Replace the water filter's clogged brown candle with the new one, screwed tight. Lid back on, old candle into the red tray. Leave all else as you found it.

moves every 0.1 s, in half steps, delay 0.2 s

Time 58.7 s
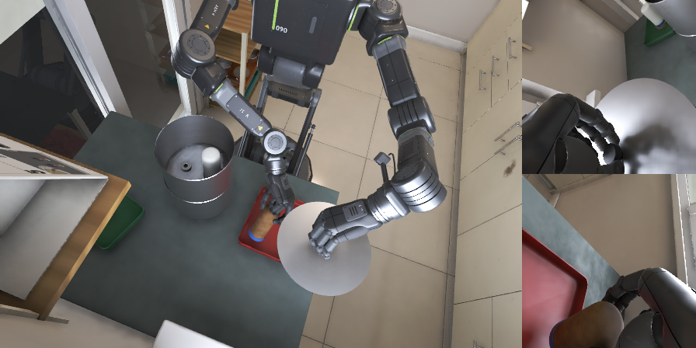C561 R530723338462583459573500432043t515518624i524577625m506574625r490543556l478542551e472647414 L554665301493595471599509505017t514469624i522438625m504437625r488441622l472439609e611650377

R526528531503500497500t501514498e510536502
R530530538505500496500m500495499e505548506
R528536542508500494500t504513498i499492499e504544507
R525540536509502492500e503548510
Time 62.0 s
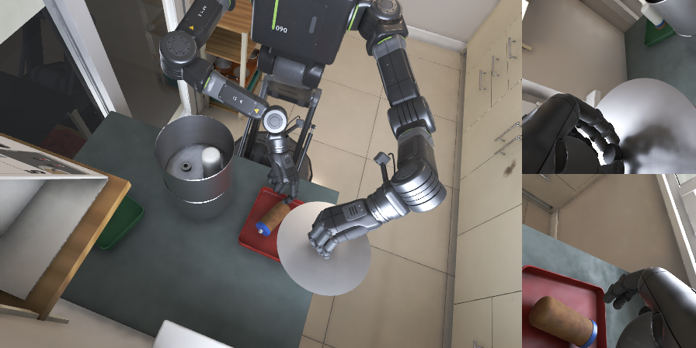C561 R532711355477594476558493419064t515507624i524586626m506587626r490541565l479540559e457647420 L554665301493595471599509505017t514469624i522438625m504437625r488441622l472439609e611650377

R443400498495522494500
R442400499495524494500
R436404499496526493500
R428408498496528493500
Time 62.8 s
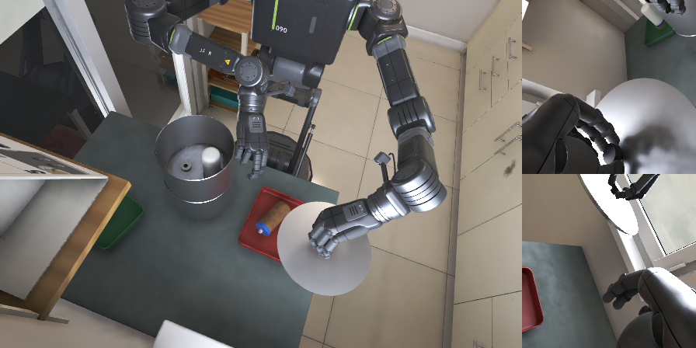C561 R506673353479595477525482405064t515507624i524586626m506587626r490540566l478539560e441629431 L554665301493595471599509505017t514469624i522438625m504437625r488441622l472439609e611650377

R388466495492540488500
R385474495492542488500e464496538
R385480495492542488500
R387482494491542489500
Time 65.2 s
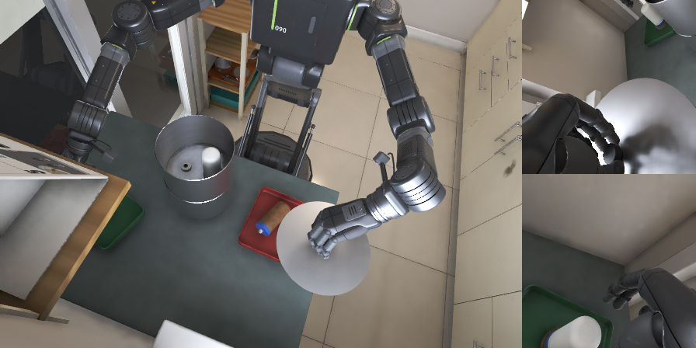C561 R397709346500600500431500427064t515507624i524586626m506587626r490540566l478539560e431650441 L554665301493595471599509505017t514469624i522438625m504437625r488441622l472439609e611650377

hold
hold
R501498502
hold
hold
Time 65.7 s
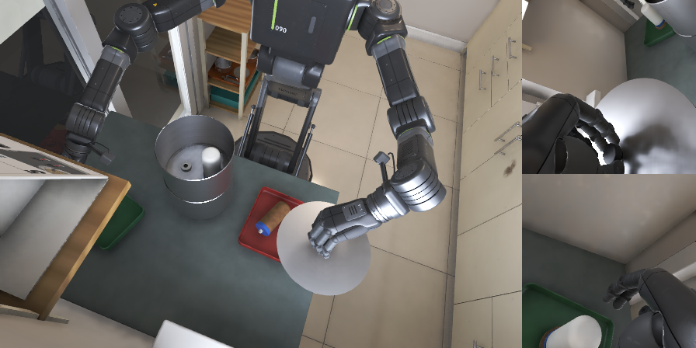C561 R396709346500600500431500427064t515507624i524586626m506587626r490540566l478539560e431650441 L554665301493595471599509505017t514469624i522438625m504437625r488441622l472439609e611650377

R503506503
R503520503
R503534503
R503542503
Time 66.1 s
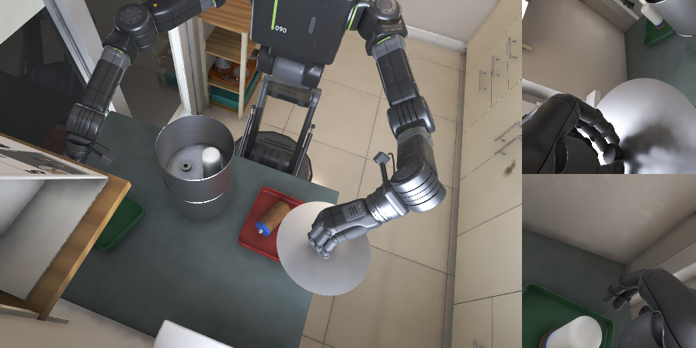C561 R397711346500600500431500427064t515507624i524586626m506587626r490540566l478539560e431651441 L554665301493595471599509505017t514469624i522438625m504437625r488441622l472439609e611650377

R503542503
R503540503
R503530503500500500500
R503518503
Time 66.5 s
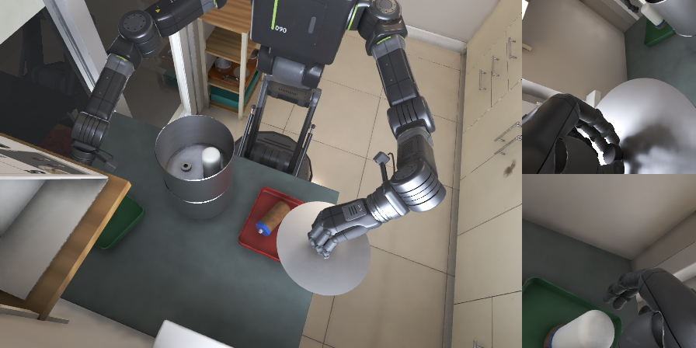C561 R397720346500600500431500427064t515507624i524586626m506587626r490540566l478539560e434656439 L554665301493595471599509505017t514469624i522438625m504437625r488441622l472439609e611650377

R501506504
hold
hold
R501498502
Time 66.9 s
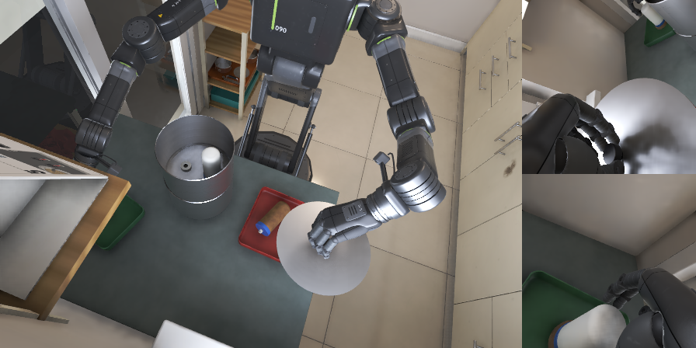C561 R397724346500600500432500427064t515507624i524586626m506587626r490540566l478539560e435657438 L554665301493595471599509505017t514469624i522438625m504437625r488441622l472439609e611650377

hold
hold
hold
hold
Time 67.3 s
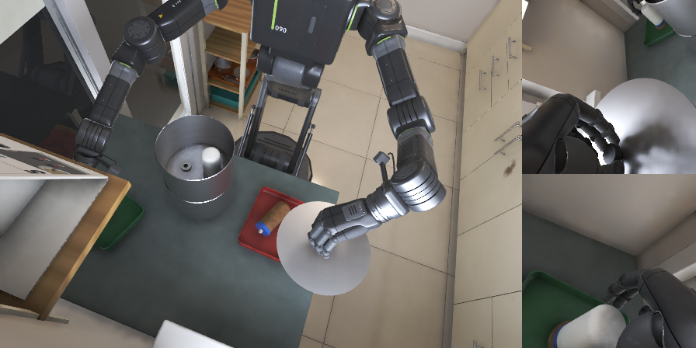C561 R397724345500600500431500427064t515507624i524586626m506587626r490540566l478539560e435658438 L554665301493595471599509505017t514469624i522438625m504437625r488441622l472439609e611650377

hold
R504494505
hold
R504496505
Lt500485495i499508497m500506497
hold
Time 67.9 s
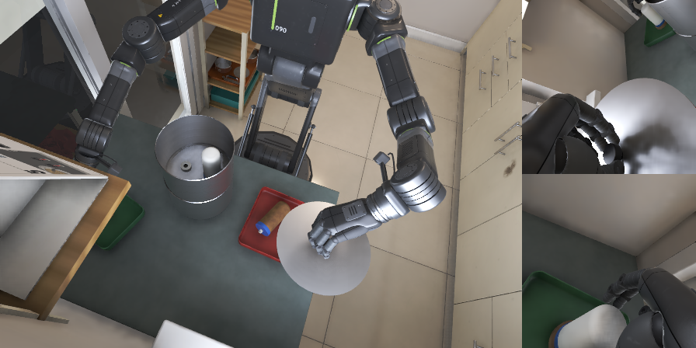C561 R397723346500600500431500427064t515507624i524586626m506587626r490540566l478539560e435657438 L554665301493595471599509505017t514469624i522438625m504437625r488441622l472439609e611650377

hold
Rt500506500i500496500m500494500
Rt500512500i500490500m500489500
Rt500512500i500490500m500488500
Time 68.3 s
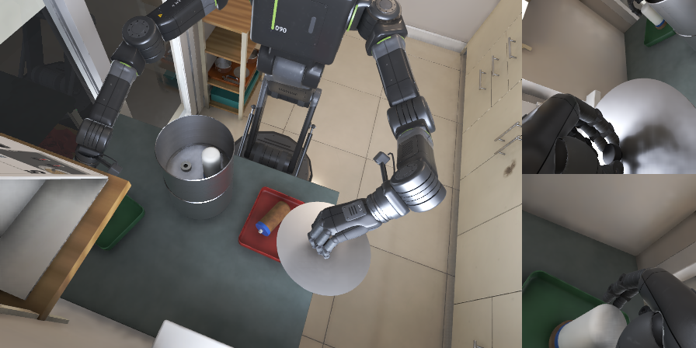C561 R397723346500600500431500427064t515507624i524586626m506586626r490540566l478539560e435657439 L554665301493595471599509505017t513469624i521438625m504437624r488441622l472439609e611650377

Rt500501500i500500499m500499500
Rt501508499i499497499m500496499r500500499l500501499
Rt502521496i499491498m500490497r500500497l501500497
Rt502531492i498485498m500485495l501500497
R503494503m500485495r500500497l501501497
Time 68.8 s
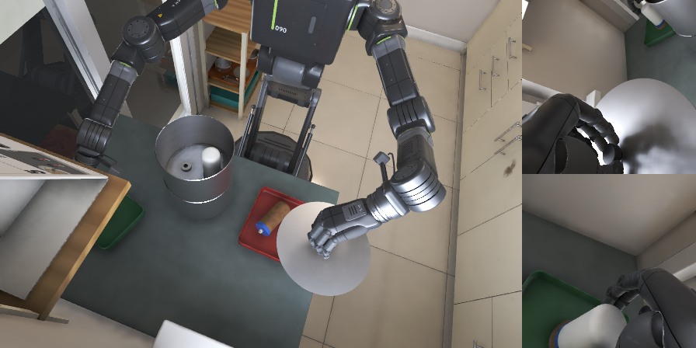C561 R397724346500600500431500427046t515517624i524578625m506578626r490540566l478539559e435657439 L554665301493595471599509505017t513469624i521438625m504437624r488441622l472439609e611650377

R503480503t502531491i498484497m500483495r500500497l501501497 Lt502485496
R503464503r500500497
R503440503498498501500i499484497r500500497l500500498e485468510
R508424506495494504500r500501497l500500498e471458519
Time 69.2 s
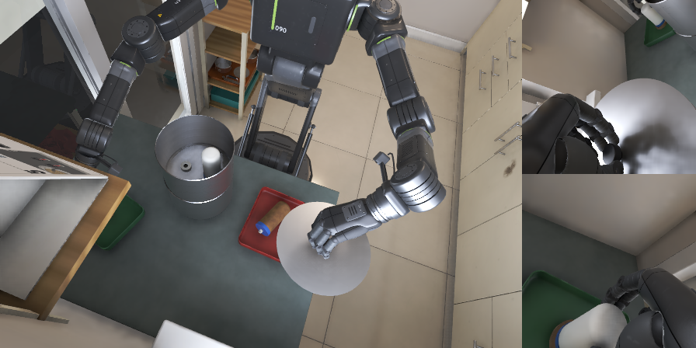C561 R397722346500600500431500427043t515519624i524577625m506577625r490540561l479540555e434656439 L554665301493596471599509505017t513469624i521438625m504437624r488441622l472439609e611650377

R518416509489484509500t502529492l500500498e458460541
R529420515485476513500
R534424516483472514500t502527493i498486497m500485496r500501498l500501498
R535426517482472516500t502526494i498487498l500501499
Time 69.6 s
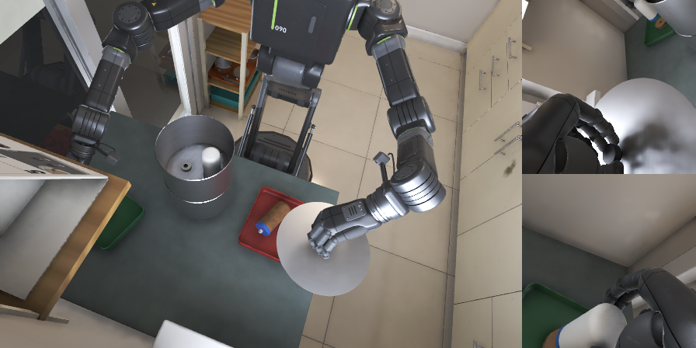C561 R399708346496600495437493422043t515518624i524576625m506577625r490541558l479540553e425648448 L554665301493596471599509505017t513469624i521438625m504437624r488441622l472439609e611650377

R539422515483470514500t501524494i498488498m500486496l500501499
R537420516486468514500r499501499l500501499
R540414513489466512500m500487497
R540412516492464512500r499502499
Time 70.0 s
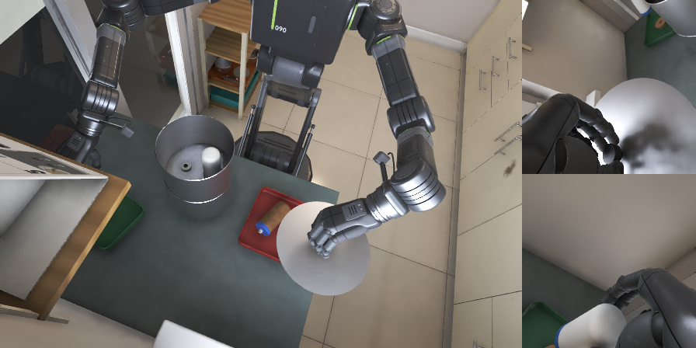C561 R406693349487597481456478413043t515518624i524576625m506577625r490541557l478541551e418644460 L554665301493595471599509505017t513469624i521438625m504437624r488441622l472439609e611650377

R543406516496464511500t502525494m500486496e488462526
R543402516499462508500e491460518
R546400514504462507500e496460508 Le499494498
R546402514505464506500e501464504
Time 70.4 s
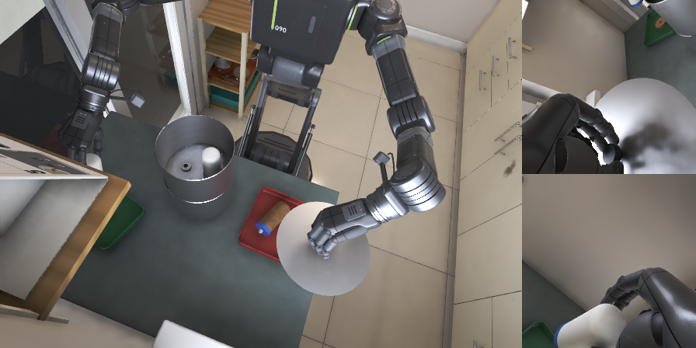C561 R414675351484595473481471406044t515518624i524576625m506577626r490543556l478542550e416637466 L554665301493595471599509505017t513469624i521438625m504437624r488441622l472439609e611650377

R548410517506464508500e503468497
R550412518508462506500 Lt503485495i499508498m500505498
R554428520510462505500
R558444525513464502500
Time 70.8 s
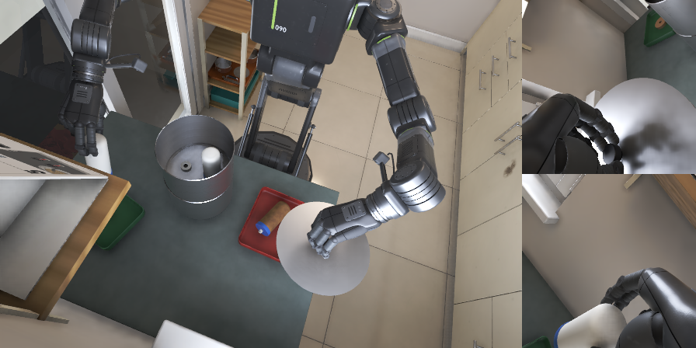C561 R423656354487595473507474404044t515518624i524576625m506577626r489543556l478542550e416630466 L554665301493595471599509505017t513469624i521438625m504437624r488441622l472439609e611649377

R561464529513466500500
R567478532514466498500
R571490534516464497500
R571492534516466497500
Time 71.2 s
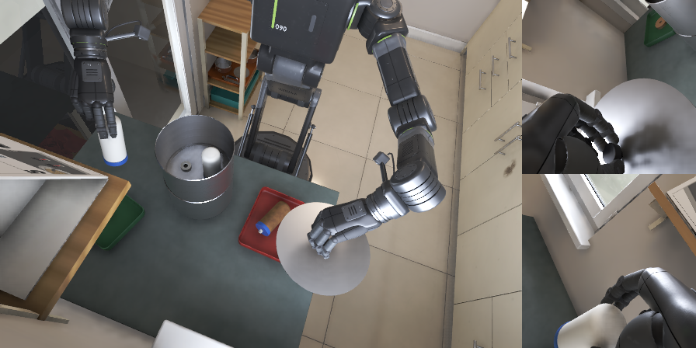C561 R435647359491597479532482407044t515518624i524576625m506577626r489543556l478542550e417627464 L554665301493595471599509505017t515468624i521437625m504437624r488441622l472439609e611650377

R572496536517466499500
R572496536517466499500e512490480 Lt500486495
R571496534516466497500e513488476
R567500532516468497500
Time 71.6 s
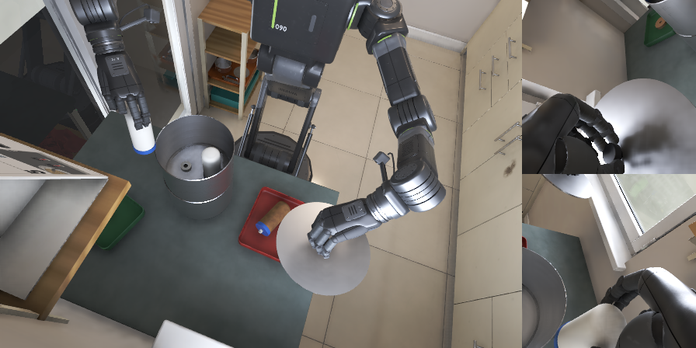C561 R450646366497599489554492416044t515518624i524576625m506577626r489543556l478542550e419626461 L554665301493595471599509505017t515468624i521437625m504437624r488441622l472439609e611650377

R556510529513474497500
R541526523512480498500
R522528513
R508522506
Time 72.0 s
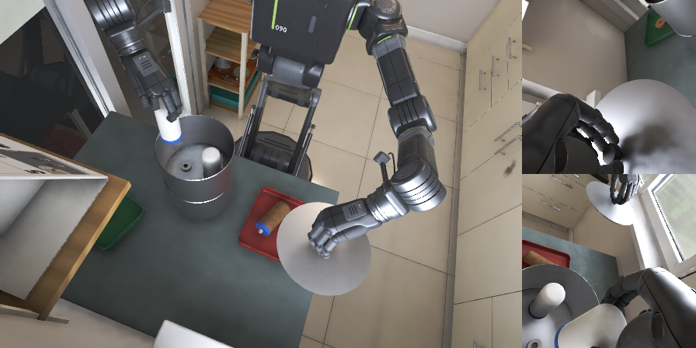C561 R462648372500600498570499429044t515518624i524576625m506577626r489543556l478542550e420626457 L554665301493595471599509505017t514468624i521437625m504437624r488441622l472439609e611650377

R500510503500500500500
R500502503
hold
hold
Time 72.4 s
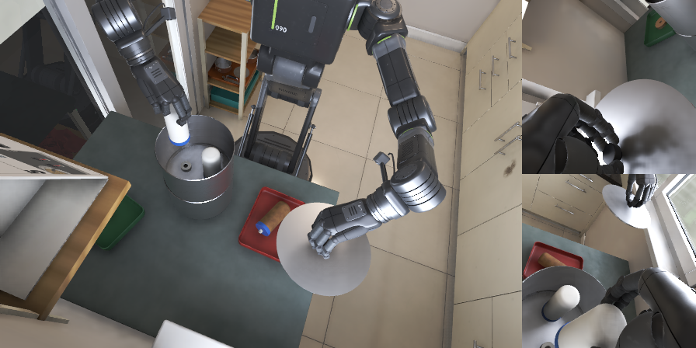C561 R464653373500600500572500431044t515518624i524576625m506577625r489543556l478542550e420628457 L554665301493595471599509505017t514468624i521437625m504437624r488441622l472439609e611650377

hold
hold
hold
R501498502
hold
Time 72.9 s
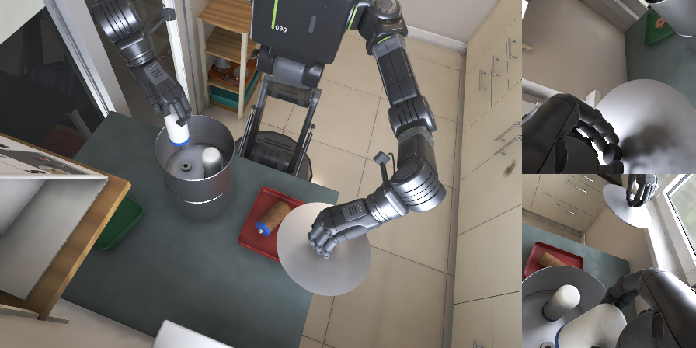C561 R464653373500600500572500431044t515518624i524576625m506577625r489543556l478542550e420628457 L554665301493595471599509505017t514468624i521437625m504437624r488441622l472439609e611650377

hold
R500496503
hold
R500498503
R501510504
R503526503
R501548502
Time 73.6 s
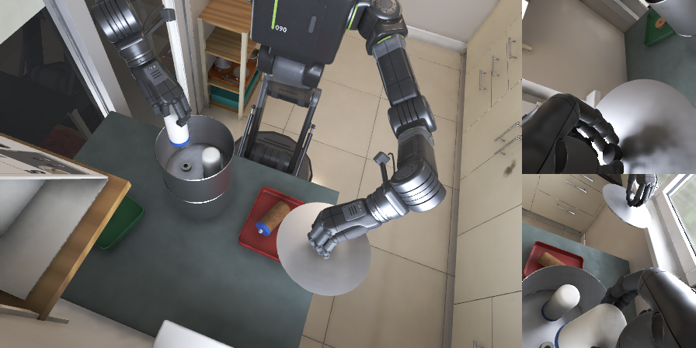C561 R464653373500600500572500431044t515518624i524576625m506577625r489543556l478542550e420629457 L554665301493595471599509505017t514468624i521437625m504437624r488441622l472439609e611650377

R501566502
R500578503e494530508
R500580503e493528511
R500578503e497528505
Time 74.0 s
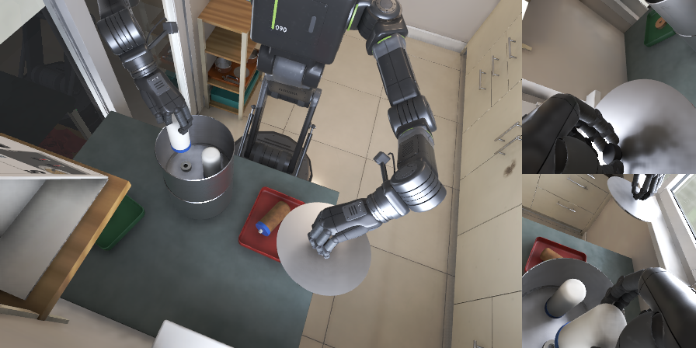C561 R464665372500600500572500431044t515518624i524576625m506577625r489543556l478542550e419634458 L554665301493595471599509505017t514468624i521437625m504437624r488441622l472439609e611650377

R501574502
R503558503
R503542503
R501530502
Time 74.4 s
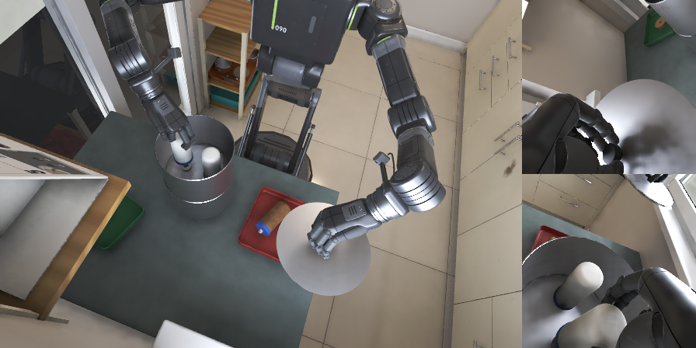C561 R464681372500600501572500431044t515518624i524576625m506577625r489543556l478542550e418640460 L554665301493595471599509505017t514468624i521437625m504437624r488441622l472439609e611650377

R500522503
R500514503
R500508500
hold
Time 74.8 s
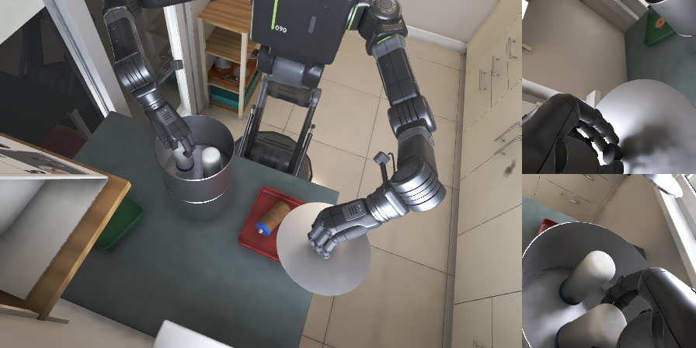C561 R464688372500600500572500431043t515518624i524577625m506577625r489543556l478542550e418642460 L554665301493595471599509505017t514468624i521437625m504437624r488441622l472439609e611650377

hold
hold
R498502501500524500500
R498504501500550500500
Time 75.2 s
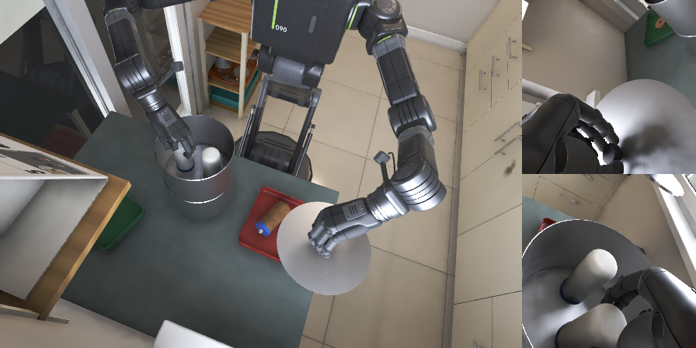C561 R464688372500600500572500431043t515518624i524576625m507576625r489543556l478542550e418643460 L554665301493595471599509505017t514468624i521437625m504437624r488441622l472439609e611650377

R500504503500570500500
R500504503500580500500
R500504503500588500500
R500504503501592502500
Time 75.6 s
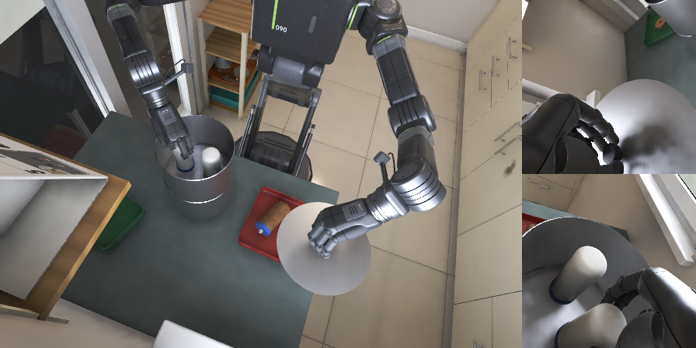C561 R464688372500600500544500410043t516518624i524576625m507576625r489543556l478542550e417640463 L554665301493595471599509505017t514468624i521437625m504437624r488441622l472439609e611650377

R498504501501596502500
R498504501501604502500
R498504501500612500500t502526494i499487498m499486497
R498504501501614502500e548500417
